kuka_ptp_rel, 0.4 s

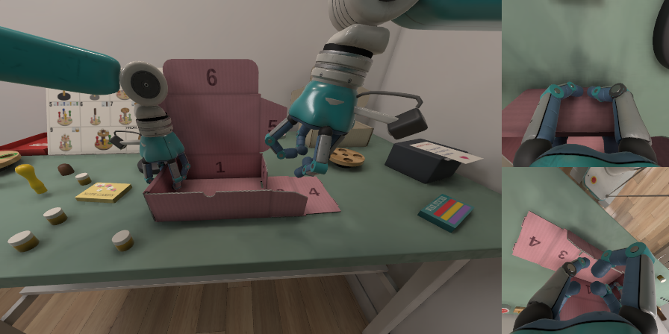R joints 72 45 -68 114 82 -80 0, 391 -95 968, 2 19 -98, 14 97 19, 6, tips 0 0 123, 19 0 91, 0 19 91, -19 0 91. L joints 73 39 -81 82 84 -75 -80, 499 164 872, -2 -1 -100, 73 68 -2, 12, tips 0 13 120, 13 0 120, 0 -12 118, -11 0 118. Torso joints 488. Base. Head -3 30. Camera 166 -5 1107, 86 -5 -50, -5 -100 0

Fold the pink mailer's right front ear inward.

R: PTP_REL {A1 -4.85, A2 0.94, A3 -2.31, A4 2.14, A5 -3.76, A6 3.93, A7 -7.14}
L: GRIP(0.6)
